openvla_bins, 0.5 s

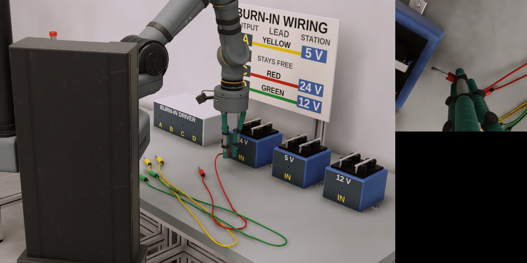R 91 62 1737, -3 94 34, 48 32 -82, 17. Base. Camera 714, 3 -94 -35

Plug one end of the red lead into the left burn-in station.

137 124 139 127 133 129 1 128 128 128
